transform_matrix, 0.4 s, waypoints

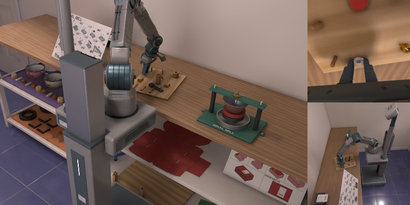R 532 224 26, -3 25 -97, -99 -12 0, 21. Base. Camera -876 -844 929, 69 49 -53, 60 -80 4
matrix: 0.116 -0.993 -0.030 0.532 -0.960 -0.120 0.252 0.224 -0.254 0.000 -0.967 0.026; gripper: 0.021
base: 0.000 0.000 0.000

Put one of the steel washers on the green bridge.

matrix: 0.116 -0.993 -0.031 0.529 -0.961 -0.120 0.251 0.206 -0.253 0.001 -0.968 0.087; gripper: 0.000
